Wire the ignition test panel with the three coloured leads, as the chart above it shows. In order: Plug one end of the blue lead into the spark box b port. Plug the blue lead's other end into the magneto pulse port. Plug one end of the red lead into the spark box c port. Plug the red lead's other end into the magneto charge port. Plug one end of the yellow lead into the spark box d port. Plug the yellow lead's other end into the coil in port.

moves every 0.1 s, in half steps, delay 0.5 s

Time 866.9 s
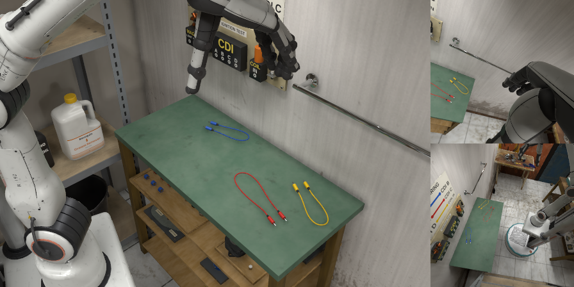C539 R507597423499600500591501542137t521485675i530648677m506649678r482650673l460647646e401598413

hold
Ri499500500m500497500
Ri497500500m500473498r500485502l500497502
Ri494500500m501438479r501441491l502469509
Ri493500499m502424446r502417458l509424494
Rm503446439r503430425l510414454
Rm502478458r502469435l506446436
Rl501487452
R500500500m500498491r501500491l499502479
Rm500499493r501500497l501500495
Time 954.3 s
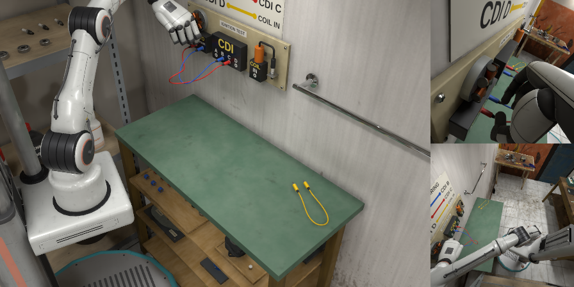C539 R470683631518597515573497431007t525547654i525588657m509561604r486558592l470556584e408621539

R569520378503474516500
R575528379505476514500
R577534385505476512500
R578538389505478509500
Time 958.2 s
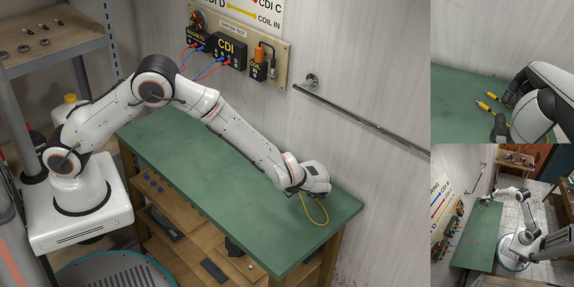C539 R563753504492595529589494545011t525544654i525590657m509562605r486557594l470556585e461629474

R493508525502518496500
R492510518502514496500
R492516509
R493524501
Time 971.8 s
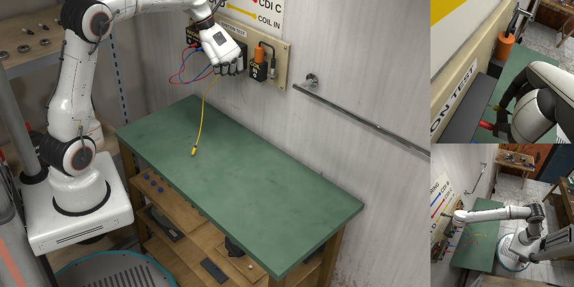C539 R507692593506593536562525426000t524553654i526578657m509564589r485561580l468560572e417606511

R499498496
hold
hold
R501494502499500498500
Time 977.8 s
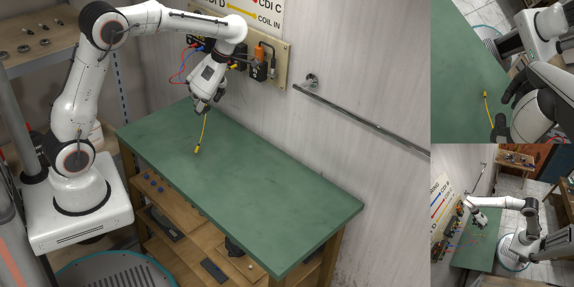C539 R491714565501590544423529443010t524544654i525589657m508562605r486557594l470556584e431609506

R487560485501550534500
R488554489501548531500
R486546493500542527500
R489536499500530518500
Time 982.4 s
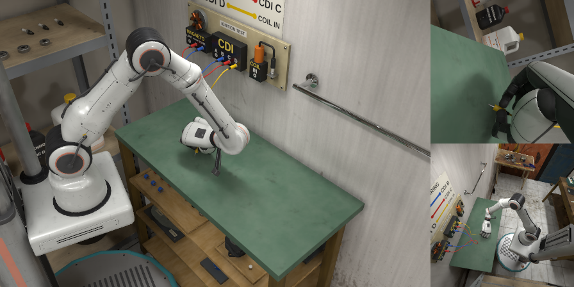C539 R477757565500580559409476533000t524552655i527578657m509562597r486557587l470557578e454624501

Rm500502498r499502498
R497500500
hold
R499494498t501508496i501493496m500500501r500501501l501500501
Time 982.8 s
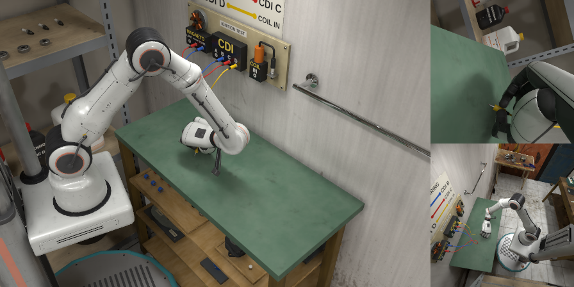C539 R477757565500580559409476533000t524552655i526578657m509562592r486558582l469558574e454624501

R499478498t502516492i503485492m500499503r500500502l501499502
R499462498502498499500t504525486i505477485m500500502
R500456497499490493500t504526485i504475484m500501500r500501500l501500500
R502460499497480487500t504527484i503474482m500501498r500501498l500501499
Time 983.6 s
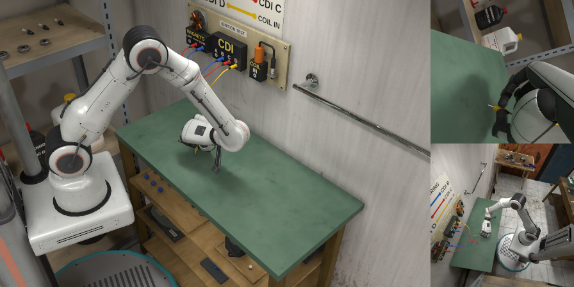C539 R477752565500580560408477532000t524553654i528577657m509563592r486560582l469558574e450620501

R516446497491446465500
R519448497489446467500
R520446496489446467500
R522446494489444467500
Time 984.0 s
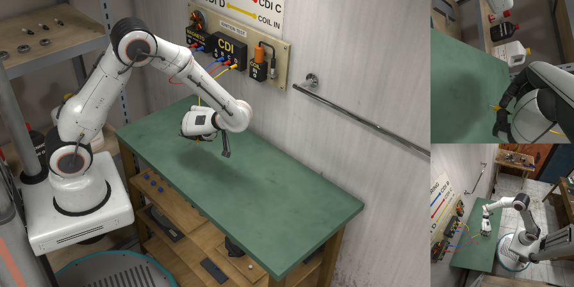C539 R478742564499582557400495505000t524553654i526577657m509564590r486560580l469559572e443615502

R522446494489444467500
R520446496489444467500
R523444496488446468500
R523444496488444468500
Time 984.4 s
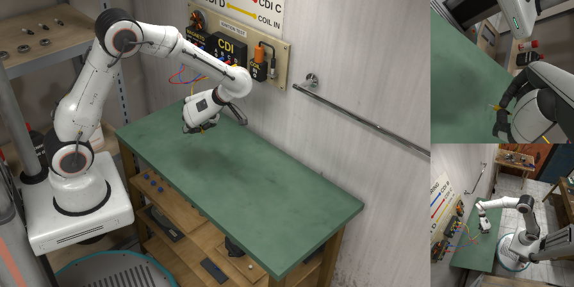C539 R482731563498586552408519466000t524553654i526577657m509564589r486560580l469559572e434611504

R523446496488444468500
R523446496486446469500
R524444495485444468500
R524444495484444469500
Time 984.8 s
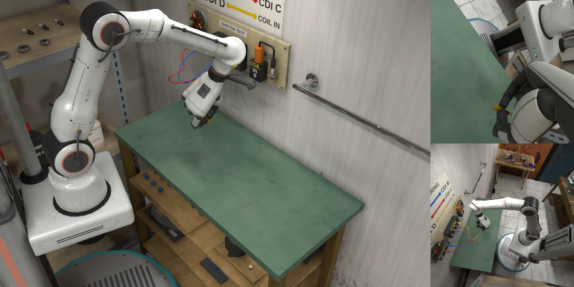C539 R487720562499589545437535431000t524553655i526577657m509564589r486560580l469559572e426607504

R524442495484444469500
R523442496484444469500
R523444496482446470500
R523446496481446472500
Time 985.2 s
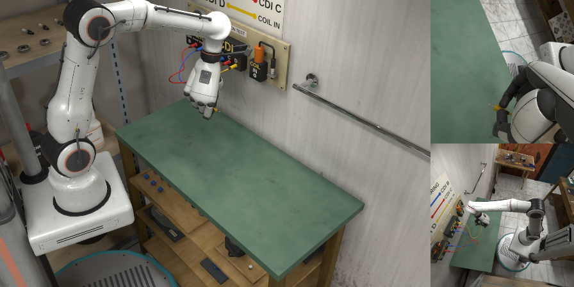C539 R493708561503593538479537410000t524553655i526577657m509564589r486560580l469559572e418604502

R520450496483450475500
R517456495486458478500
R513466497490470482500
R509476498492478488500
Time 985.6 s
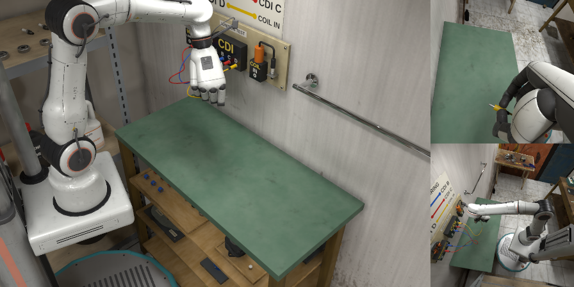C539 R499696560509595529526526407000t524553655i526577657m509564589r486560580l469559572e409601497

R504488499496488493500
hold
R499500498
R499500498500502500500
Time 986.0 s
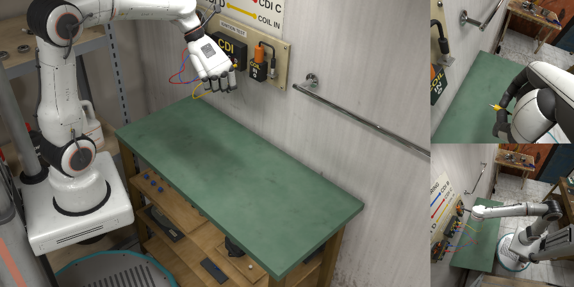C539 R504687559516596522559509420000t524553655i526577657m509564589r486560580l469559572e403599491

hold
hold
R518510514
R538522531
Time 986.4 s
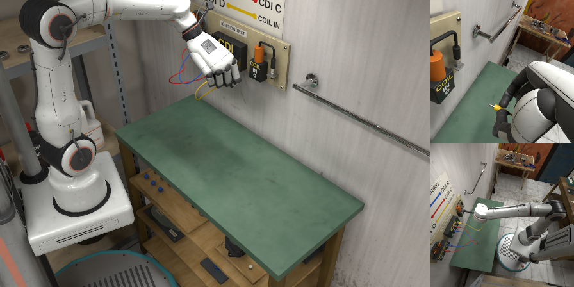C539 R505684559519596521566504425000t524553655i526577657m509564589r486560580l469559572e402599490

R554530546
R560526551
R552516545
R538504531
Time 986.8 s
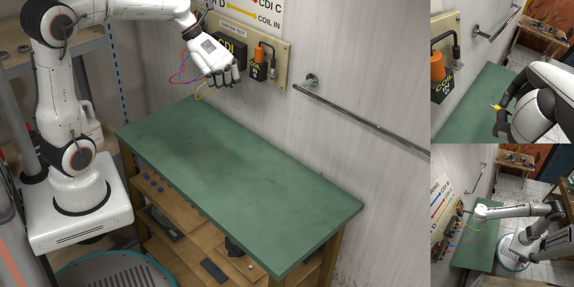C539 R505685559519596521565504424000t524553655i526577657m509564589r486560580l469559572e403599492

R520498514
hold
hold
hold
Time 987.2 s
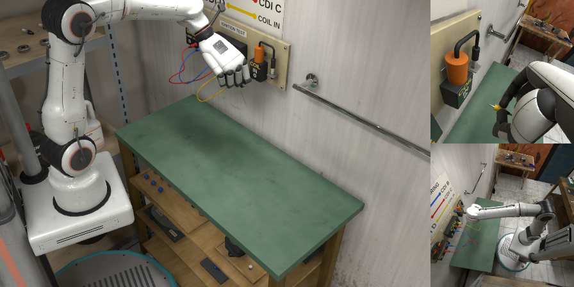C539 R517691569518596520565504424000t524553655i526577657m509564589r486560580l469559572e414603504

hold
hold
hold
R499496496
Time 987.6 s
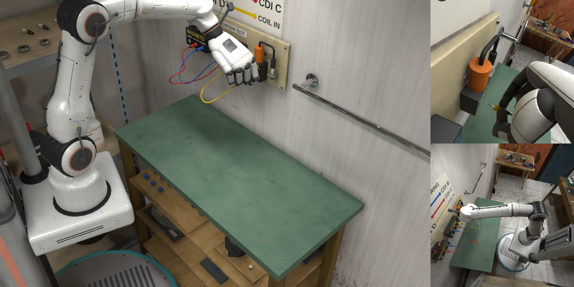C539 R520691573518596520565504424000t524553655i526577657m509564589r486560580l469559572e416604506

hold
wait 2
R505498503500498500500
R509498508498498501500
R511500506
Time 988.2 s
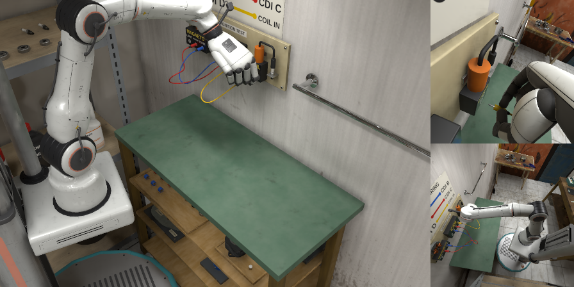C539 R520691572519596521565504424000t524553655i526577657m509564589r486560580l469559572e416604506

R508498506
R507498505
R507496505
R507498505
R505498503
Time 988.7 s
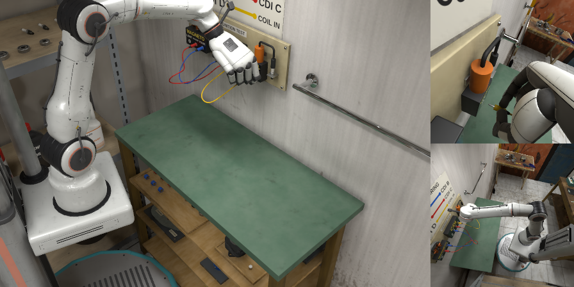C539 R522691574518596520566504425000t524553655i526577657m509564589r486560580l469559572e418605508

R504496502
hold
hold
R499498498
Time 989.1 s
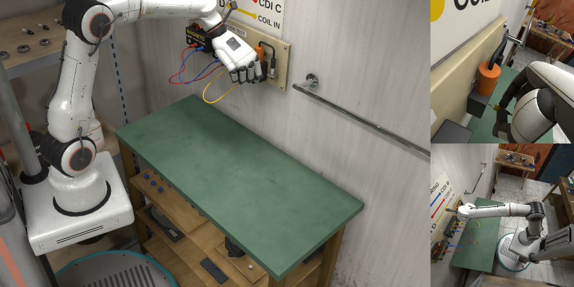C539 R524691575518596520566504425000t524553655i526577657m509564589r486560580l469559572e419606509

hold
R501498502
R505496503
R507498505
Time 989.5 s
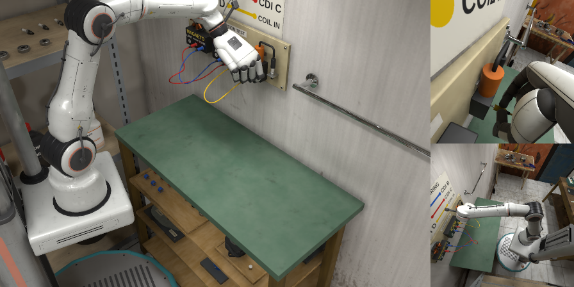C539 R525691576518596520566504425000t524553655i526577657m509564589r486560580l469559572e420606510

R507498505
R508496506
R509496508t507526484r499501499
R509498508
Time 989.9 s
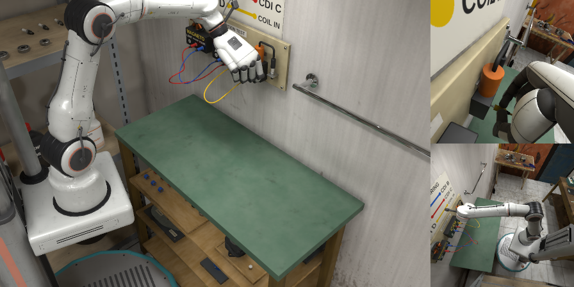C539 R525691576518596520566504425000t524553655i526577657m509564589r486560580l469559572e420607510

R509498508
hold
Rt506526485i506474482
hold
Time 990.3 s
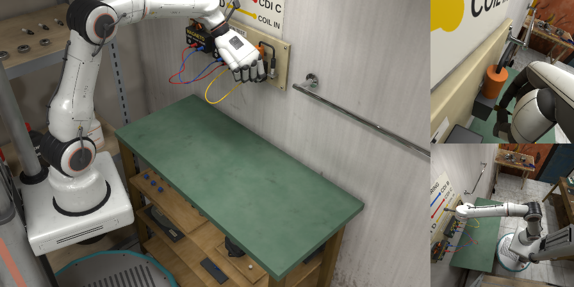C539 R526691577518596520566504425000t523554655i526577657m509564589r486560580l469559572e421608511

hold
R503498500t503514493i503486492
R497498497t501500500i500499500
Rt500499500i500501500
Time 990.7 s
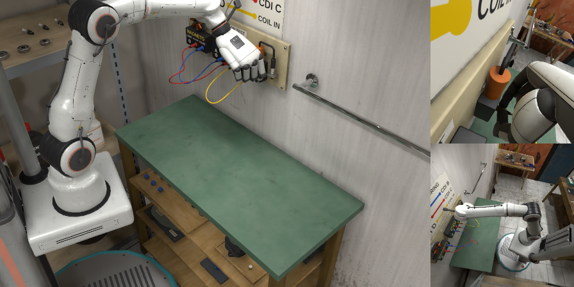C539 R526691578518596520565504424000t523553655i526577657m509564589r485561579l469560572e422608512

Rt499498500i499502500
Rt500498500i500502500
Rt500497500i500503500
R497500497t501494500i499508499m500498504r500498505l501497503
Rt501496500m500499508l500498504
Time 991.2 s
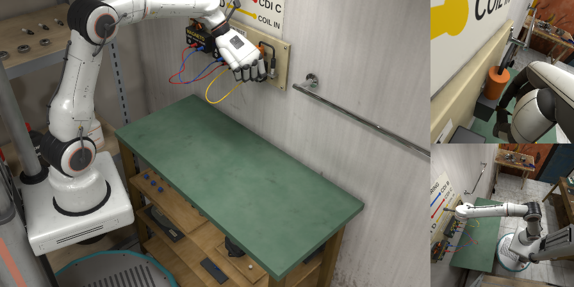C539 R526691578518596520566504425000t523552655i526578658m509564589r485561579l469560572e421607511

Rt501499500i499504499m500499508r500497509l501497508
Rm500500509r500500506l501500505
R492488491i500499500m500499508r500500505l501500503
R484470482m500499505r500500503l501500502
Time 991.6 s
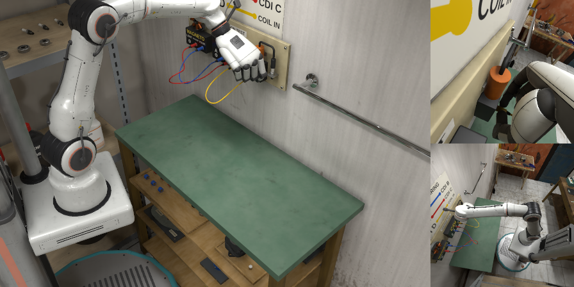C539 R526691578518596520566504425003t523549655i526583657m509563590r485560580l469559573e421608511

R463452479m500500503r500500503l500500502
R437448483499502498500m500501502r500500503l500500502
R410456494497502497500t500494500i499505500r500499502l500500502
R387470508t500488501i499511500
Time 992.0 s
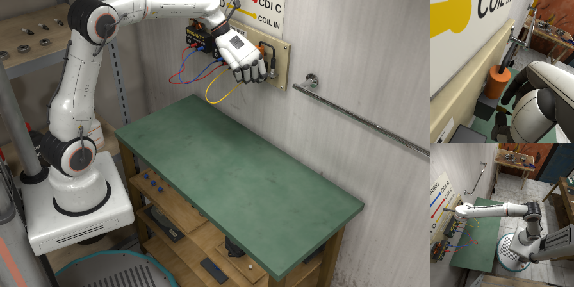C539 R526691577518596520566504425006t524547655i525587657m509562602r485559589l469557580e421607511

R374482517497502500500t499484502i498514501r500499501l501499502
R368490523
R371496526498500501500i499505501
R369498527
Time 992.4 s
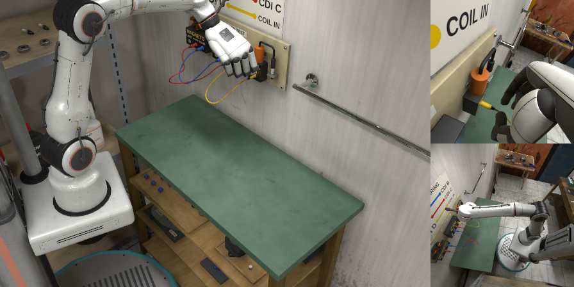C539 R513681575520596520565502424007t524546655i525588657m509562605r486558593l469556583e412603504

R378500525500498500500
R394500521
R415502516
R438500512
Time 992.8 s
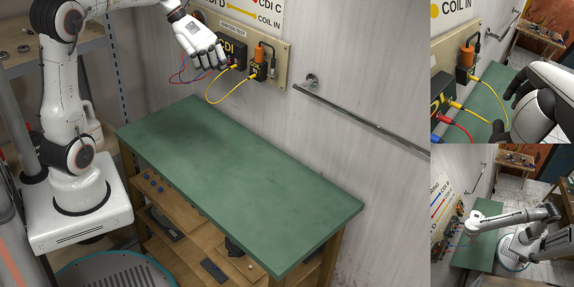C539 R486678579522596519565500424030t523531657i523602658m509562605r486557594l470555584e402600498

R461500505
R484500500
hold
hold
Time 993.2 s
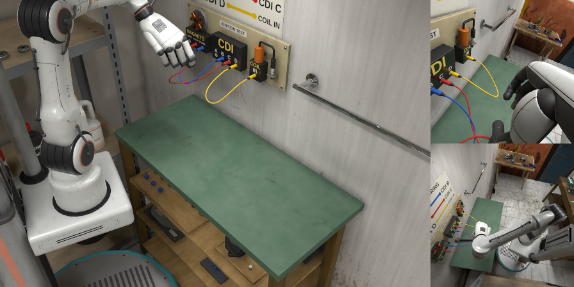C539 R464678584523595519565499424030t523531657i523602658m509562605r486557594l470555584e398599496

hold
hold
hold
R502500499
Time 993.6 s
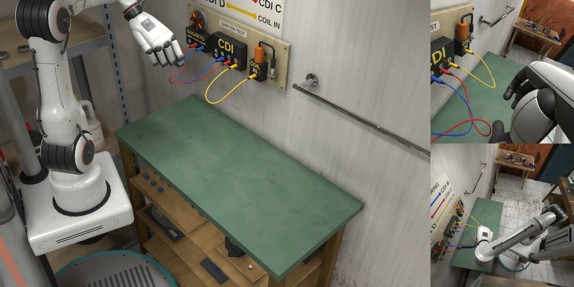C539 R459678585522596519565500424030t523531657i523602658m509562605r486557594l470555584e397599496

hold
hold
hold
hold
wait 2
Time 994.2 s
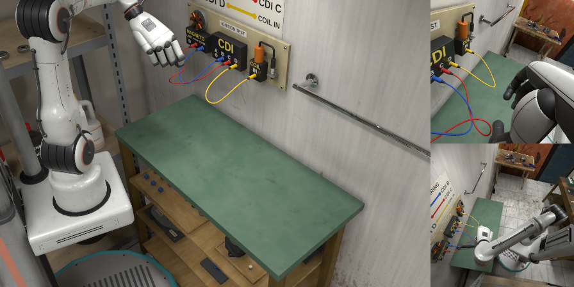C539 R459678586522596519565500424030t523531657i523602658m509562605r486557594l470555584e397599496

hold
hold
hold
hold
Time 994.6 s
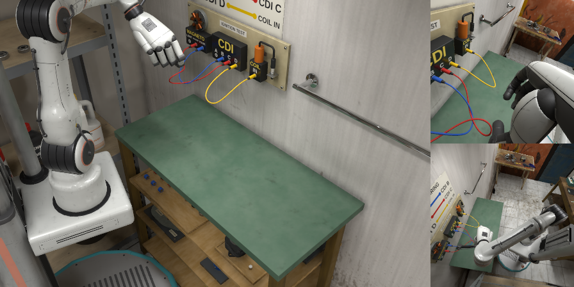C539 R459678586522596519565500424030t523531657i523602658m509562605r486557594l470555584e397599496

hold
hold
hold
hold
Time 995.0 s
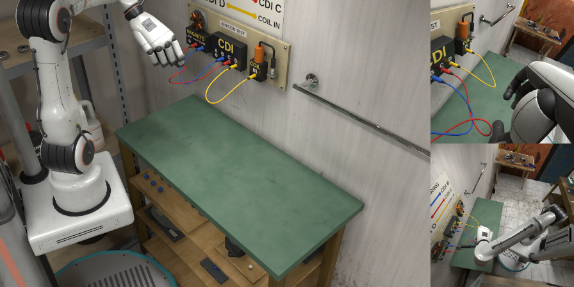C539 R459678586522596519565500424030t523531657i523602658m509562605r486557594l470555584e397599496

done
